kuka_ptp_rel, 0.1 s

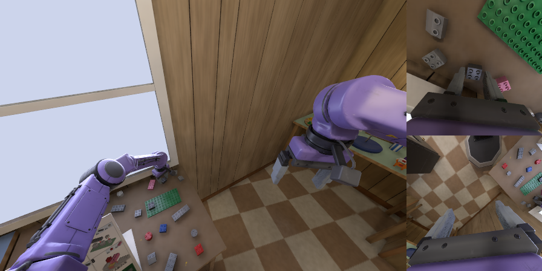R joints 152 54 61 118 -10 -118 97, 373 -201 488, 0 0 -100, 0 100 0, 94. L joints 86 23 35 47 -40 -56 91, 620 340 30, 5 10 -99, -87 49 0, 42. Torso joints 825. Base. Camera 136 11 794, 78 10 -61, 13 -99 0

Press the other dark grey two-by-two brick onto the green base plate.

L: PTP_REL {A1 -0.81, A2 -0.36, A3 0.21, A4 -1.12, A5 0.30, A6 -0.05, A7 -0.45}
